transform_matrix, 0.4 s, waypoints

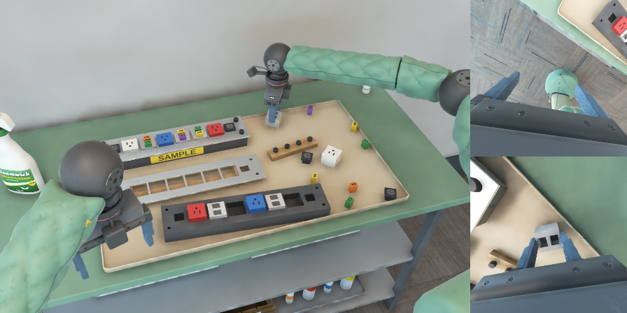R 953 -324 48, 0 -1 -100, 65 -76 0, 44. L 545 345 313, 0 0 -100, 0 -100 0, 110. Camera 52 432 1004, 59 -40 -70, -55 -83 1
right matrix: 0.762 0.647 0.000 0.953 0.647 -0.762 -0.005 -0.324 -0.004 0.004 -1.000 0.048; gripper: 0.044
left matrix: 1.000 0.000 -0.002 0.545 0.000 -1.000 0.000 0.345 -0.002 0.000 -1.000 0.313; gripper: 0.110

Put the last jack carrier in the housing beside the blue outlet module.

right matrix: 0.742 0.671 0.000 0.934 0.671 -0.742 0.000 -0.300 -0.001 0.000 -1.000 0.111; gripper: 0.031
left matrix: 1.000 0.001 -0.001 0.544 0.001 -1.000 0.001 0.345 -0.001 -0.001 -1.000 0.313
